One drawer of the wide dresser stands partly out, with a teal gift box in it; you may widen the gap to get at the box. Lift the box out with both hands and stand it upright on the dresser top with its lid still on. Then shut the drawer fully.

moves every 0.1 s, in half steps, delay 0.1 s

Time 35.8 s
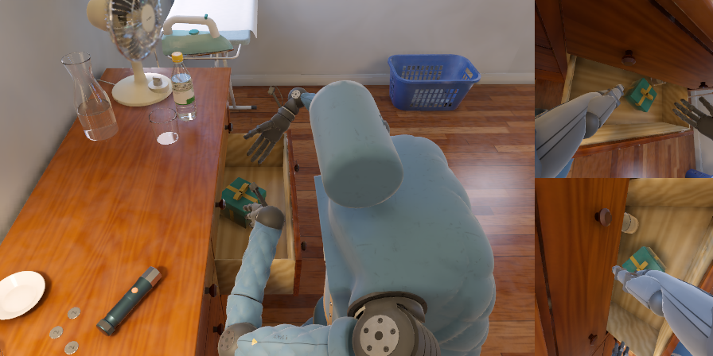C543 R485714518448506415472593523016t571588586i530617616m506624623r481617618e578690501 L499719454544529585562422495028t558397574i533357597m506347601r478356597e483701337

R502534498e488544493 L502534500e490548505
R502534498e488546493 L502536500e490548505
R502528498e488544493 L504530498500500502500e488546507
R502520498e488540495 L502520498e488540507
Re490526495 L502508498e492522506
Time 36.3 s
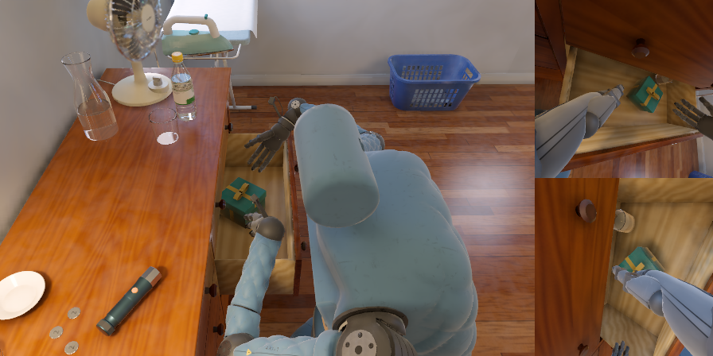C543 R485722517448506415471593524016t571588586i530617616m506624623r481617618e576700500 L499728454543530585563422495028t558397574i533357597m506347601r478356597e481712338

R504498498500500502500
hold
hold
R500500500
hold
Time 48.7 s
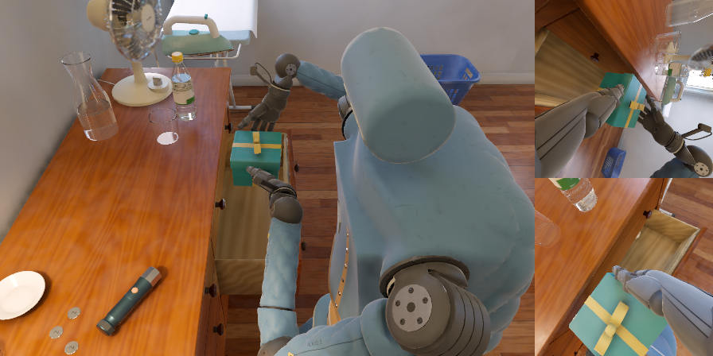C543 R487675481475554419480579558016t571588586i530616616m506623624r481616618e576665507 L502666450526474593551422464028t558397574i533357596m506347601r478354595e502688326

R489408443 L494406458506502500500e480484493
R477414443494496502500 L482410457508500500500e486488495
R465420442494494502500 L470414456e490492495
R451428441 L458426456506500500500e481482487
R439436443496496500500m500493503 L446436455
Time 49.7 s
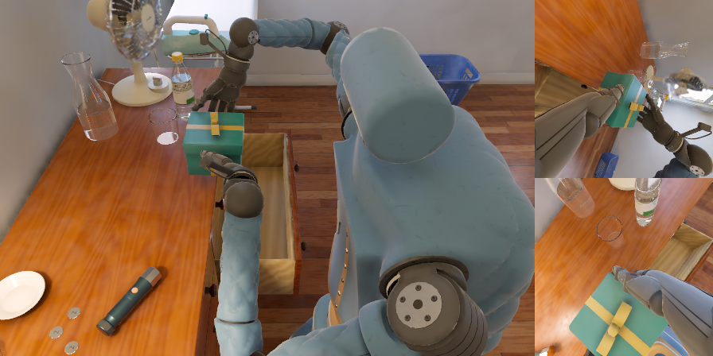C543 R459644456481554418477579557016t571588586i530616616m506624623r481618618e541619521 L475634426521474594552422467028t558397574i533357596m506347601r478354595e488674313

R410508459496498502500e422430466 L415506474506500502500m500505506e496486466
R418520464496498502500 L423518478506498502500e501496472
R430530468496498502500 L435528481m500505506e505504480
R453536478496498502500m500492503 L458536490506500500500e511514489
R475536483r501493502 L480536497m500504505e514520495
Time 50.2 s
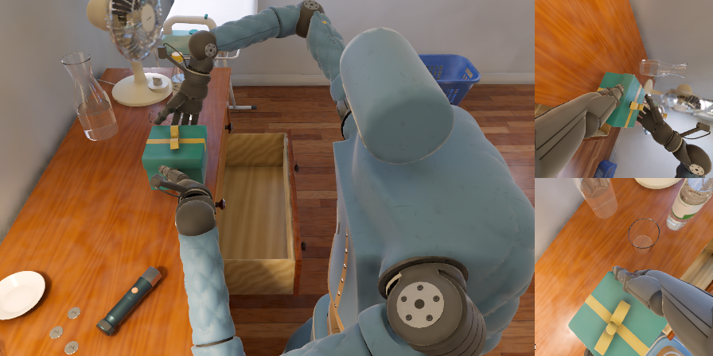C543 R437650449483554417474579556016t571588586i530616616m506624624r481617618e522602513 L454639419518474595554422468028t558397574i533357596m506348602r478354595e486670304

R493530488 L498532502e514520499
R501522490 L504524502m500504505e512516499
R503518490496500500500 L506518504
R503514490r500495502 L506514504m500506506
R503512490r500496502 L506514504m500507507
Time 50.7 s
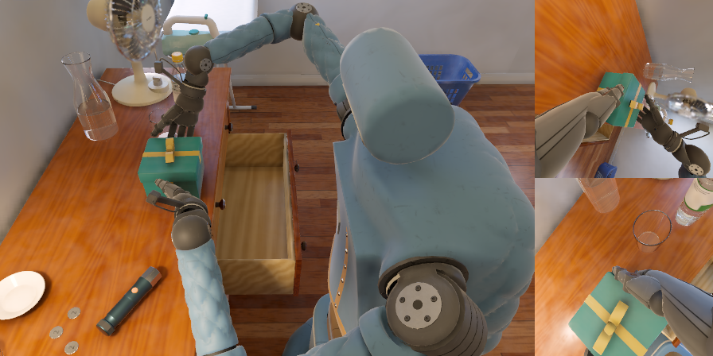C543 R435658448483553417474579556016t571588586i530616616m506623624r481615618e518603512 L452647418517474595554422469028t558397574i533357596m506346601r478354595e489673302

R505508490 L506510504
Lm500503503
R503498490m500494502 Lm500502502
R503498490 L508496506m500502502
Lm500502502
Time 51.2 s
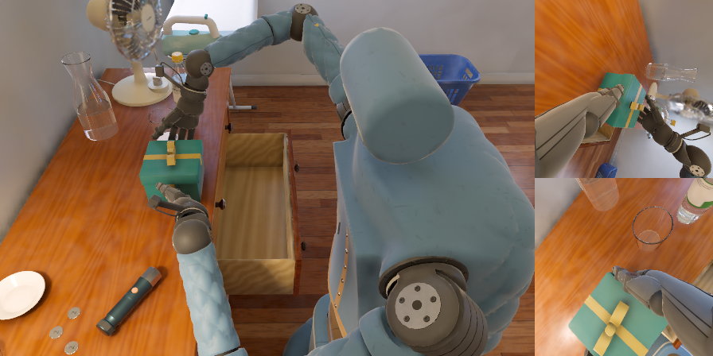C543 R435660448483553417474579556016t571588586i530616616m506623624r481616618e518604512 L452650418517474595554422469028t558397574i533357596m506348602r478354595e490674302

Rr500496502 L506496504
R504496496 L506496498
R504496502m500495502r500497502 L506496492
R502496508 L507496486
R501496514m500498501r500499500 L505494482
R503496518m500501500r500501499 L503494476m500500501
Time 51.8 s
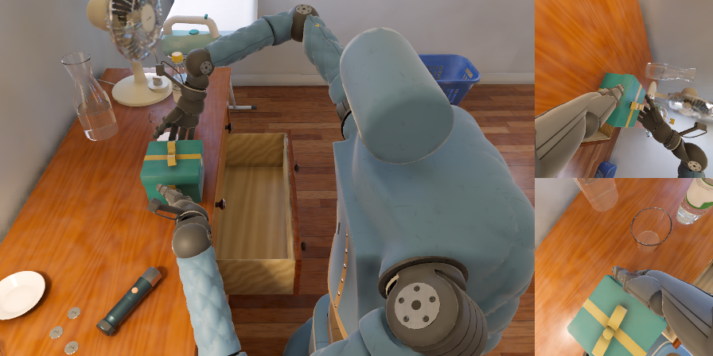C543 R435660450484552416474580555014t571588586i530616616m506619625r481613620e519605512 L452650416518472594554422467027t558397574i533357596m506349604r478354595e491675300

R503496522m500504498r500503498 L503494472m500498498
R501494526m500504498 L508488468
R503490528m500504499r500502499 L510482462m500499498
R515482525502498500500 L515472453498500504500
R529474520504498500500r500501500 L517466447496498506500m500499499
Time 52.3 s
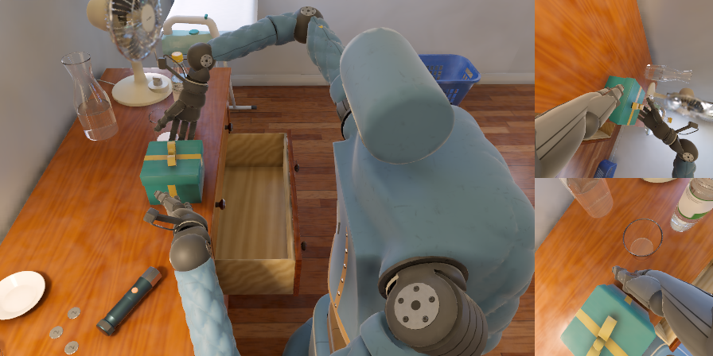C543 R435659457484552416474580554016t571588586i530616616m506624623r481616618e522607514 L453647408518472594554423466028t558397574i533357596m506348602r478354595e492675294

R555476521506498500500 L513472453494496506500
R579484524510496499500 L508486466492496502500e500480470
R593494529510496499500 L505494484
R599504529508498496500 L502496494
R601514529508500496500
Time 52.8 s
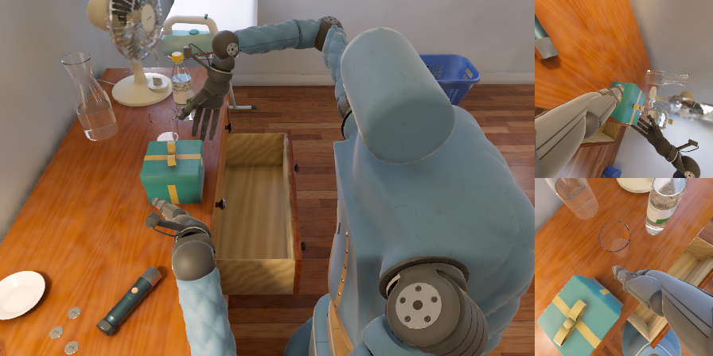C543 R456656465486559420474576560016t571588586i530616616m506624624r481617618e541621521 L455643399516477596556422472028t558397574i533357596m506347601r478354595e493670285

R601520529506500496500
R601528529504502496500e579608492
R598534531502504496500e579602478
R598538531500506496500e586598466
R595542531498508496500e592588457
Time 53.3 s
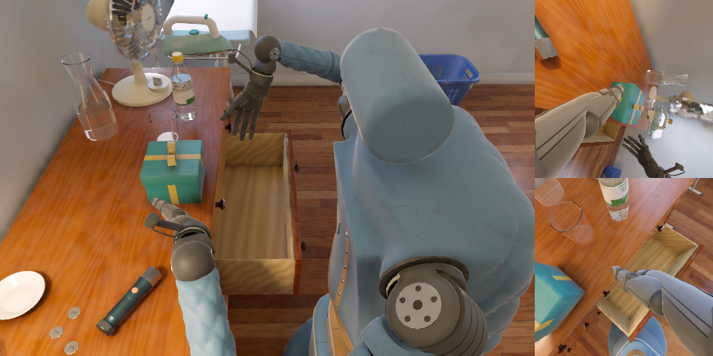C543 R480663473484561423477574563016t571588586i530616616m506624624r481617618e558646519 L455643399517477596557422472028t558397574i533357596m506347601r478354595e493670284

R593550531494512496500e609558450
R591554531492514498500e625528442
R588558533492516498500e618526430
R584562532490518497500
R578568532486520499500
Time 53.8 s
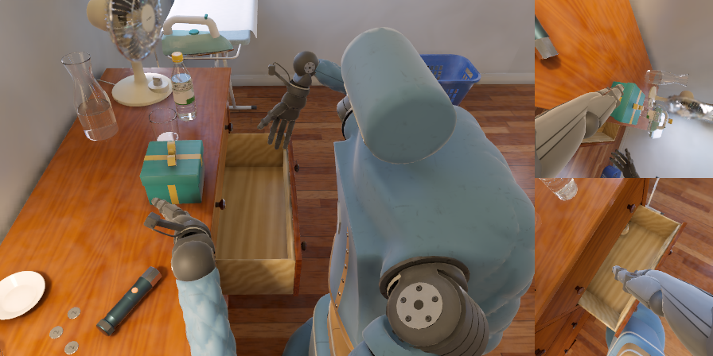C543 R504678482475556421487579560016t571588586i530616616m506624624r481617618e589662503 L455643399517477596557423472028t558397574i533357596m506347601r478354595e493670284

R574574532484522499500
R571578530482526501500
R565580527480528501500
R555582527480530503500
R547582524482530505500
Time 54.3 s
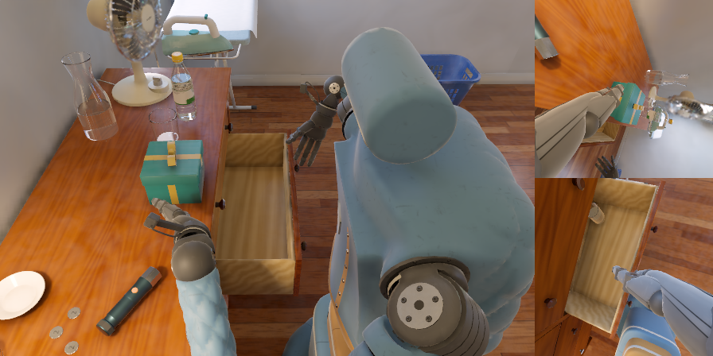C543 R522699491456542421499588547016t571588586i530616616m506624624r481617618e608670476 L455643399517477596556422472028t558397574i533357596m506347601r478354595e493670285

R541582522482530507500
R535582522482530507500
R529582522483530509500
R523582519485530511500
R517584517489530513500
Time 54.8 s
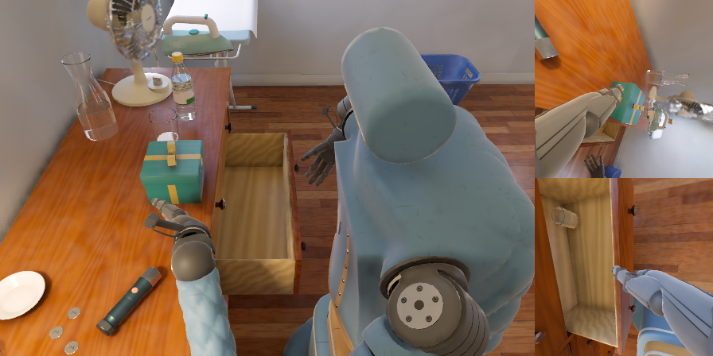C543 R531722497432523431502595530016t571588586i530616616m506624624r481617618e610678460 L455643399517477596556422472028t558397574i533357596m506347601r478354595e493670285

R511586517493530518500
R507582516499528520500
R503572514503526518500
R499554510507520514500
R500534506507512510500
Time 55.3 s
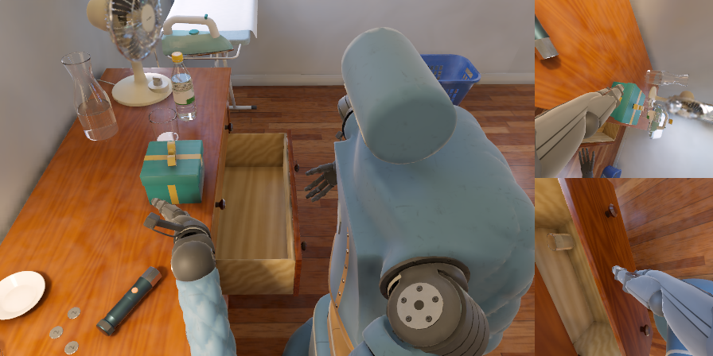C543 R532744502414508450493596527016t571588586i530616616m506624624r481617618e601688450 L455643399517477596556422472028t558397574i533357596m506347601r478354595e493670285

R502516504506506504500
hold
hold
R498496498
R488496497
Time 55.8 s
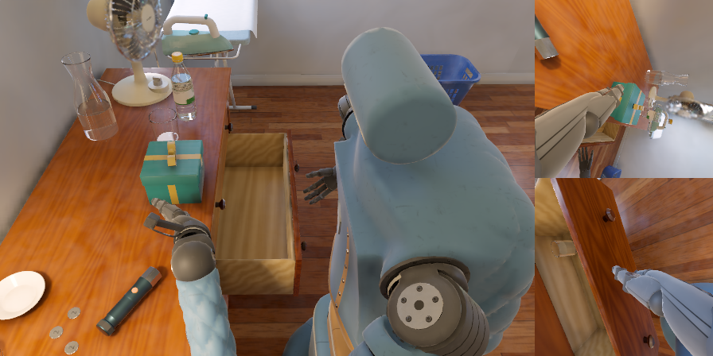C543 R532747503412506454491595531016t571588586i530616616m506624624r481617618e599691448 L455643399517477596556422472028t558397574i533357596m506347601r478354595e493670285

R478496499
R474496499
R474498499
R476498499
R478498499
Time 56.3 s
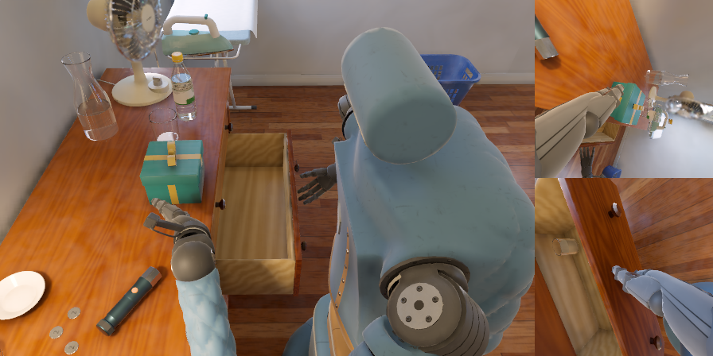C543 R526747503412506454491595531016t571588586i530616616m506624624r481617618e597692448 L455643399517477596556422472028t558397574i533357596m506347601r478354595e493670285

R476498499
R470496498
R456496498i500501500e476516505
R444496497
R428496496
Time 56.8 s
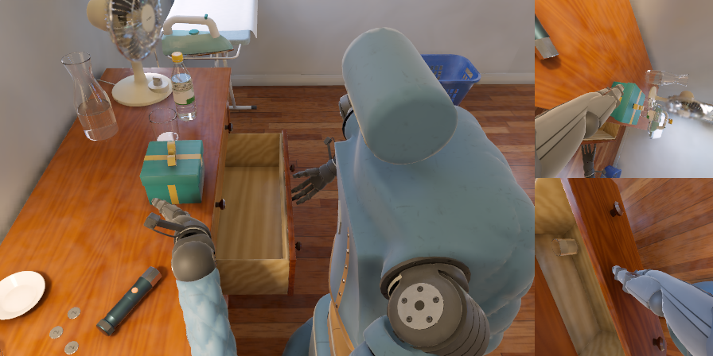C543 R518747503411508454492595531016t571588586i530616617m506624624r481617618e594694449 L455643399517477596556422472028t558397574i533357596m506347601r478354595e493670285

R416498498
R410496497
R408496497
R408496495
R406496495
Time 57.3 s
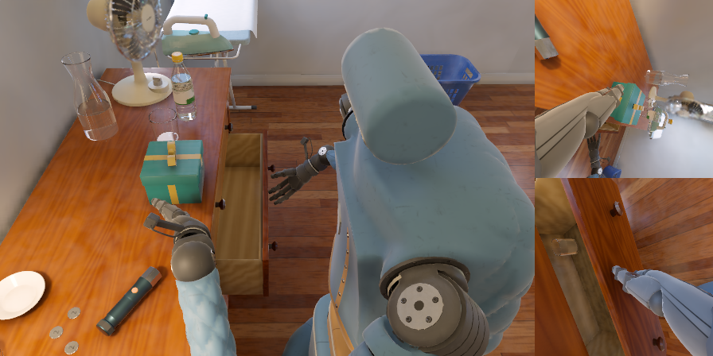C543 R497747503411508454492595531017t571588586i530616616m506624624r481617618e584698453 L455643399517477596556422472028t558397574i533357596m506347601r478354595e493670285

R408496495e452510532
R408496495e464502546
R414496495e463500548
R422496496e454504534
R432496496e453508520
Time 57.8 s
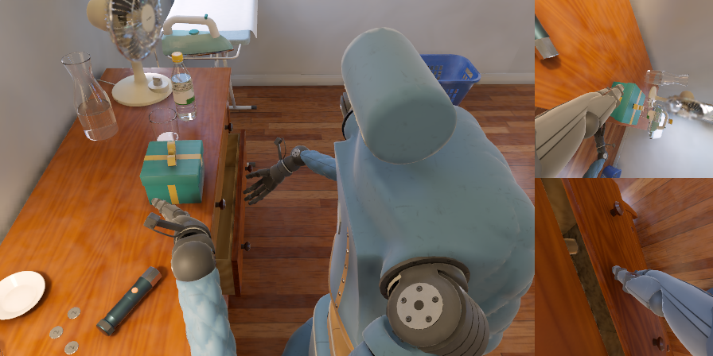C543 R472747502411507454492595531017t571588586i530617616m506624624r481617618e571701463 L455643399517477596556422472028t558397574i533357596m506347601r478354595e493670285

R444496497
R456496498i500499501
R464496496
R472496497
R478496497i500498500
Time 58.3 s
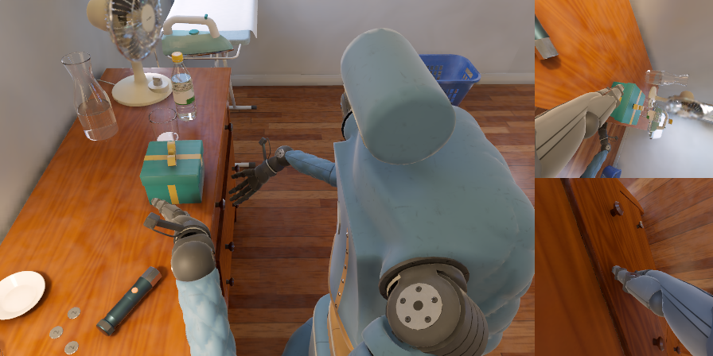C543 R462747502411507454492595531017t571588586i530617616m506624624r481617618e564702465 L455643399517477596557422472028t558397574i533357596m506347601r478354595e493670285

R482496497
R484496497
R484496497
R486496497i500498501
R486494497
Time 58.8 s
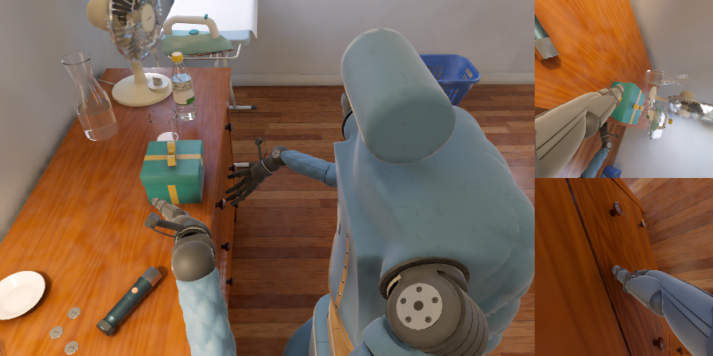C543 R459747502411508455493595531016t571588586i530616616m506624624r481617618e561702466 L455643399517477596557423472028t558397574i533357596m506347601r478354595e493670285

R486494495i500499501
hold
Ri500499501
R490494495
R502490496
R520484497i500499501
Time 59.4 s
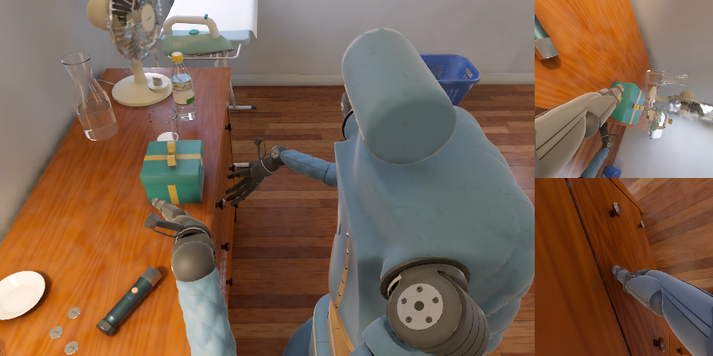C543 R459747502411509455494595531016t571588586i530616616m506624624r481617618e561702466 L455643399517477596556422472028t558397574i533357596m506347601r478354595e493670285

R546478498
R566476499i500501500
R570474502
R568474502
R554480499e548482501
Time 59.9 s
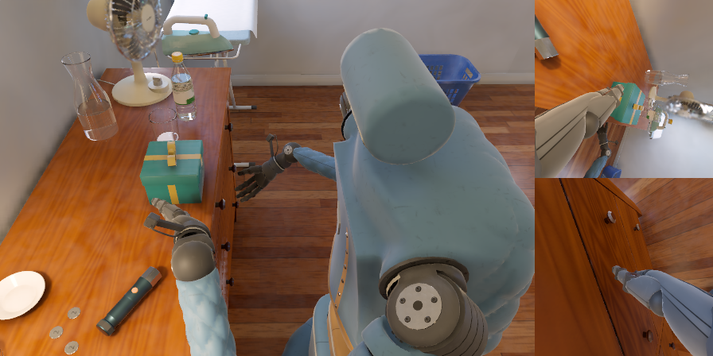C543 R472742502411507454491595531016t571588586i530616617m506624624r481617618e576700463 L455643399517477596557423472028t558397574i533357596m506347601r478354595e493670285

R538486500e541480514
R520490501e523486513
hold
hold
hold
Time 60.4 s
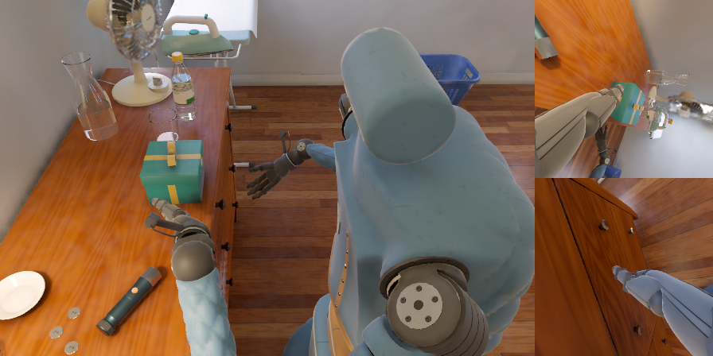C543 R479739502411507454491595531017t571588586i530616617m506624624r481617618e582697465 L455643399517477596556422472028t558397574i533357596m506347601r478354595e493670285

hold
hold
hold
hold
hold
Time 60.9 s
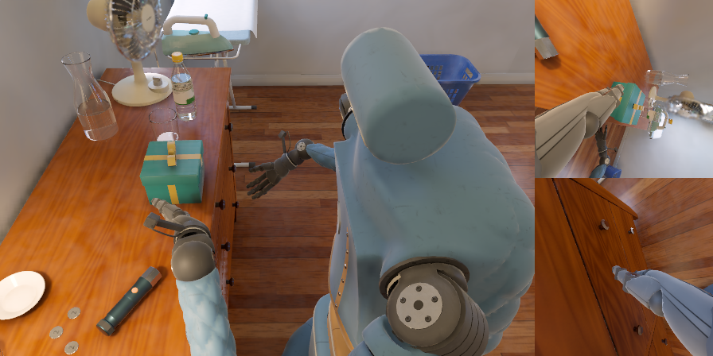C543 R479739502412506454491595531017t571588586i530616617m506624624r481617618e581697465 L455643399517477596556422472028t558397574i533357596m506347601r478354595e493670285

hold
hold
hold
hold
hold
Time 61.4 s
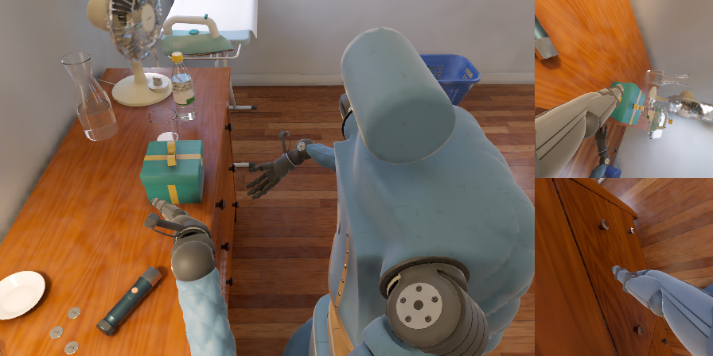C543 R479739502412506454491595531017t571588586i530616617m506624624r481617618e581697465 L455643399517477596556422472028t558397574i533357596m506347601r478354595e493670285

done
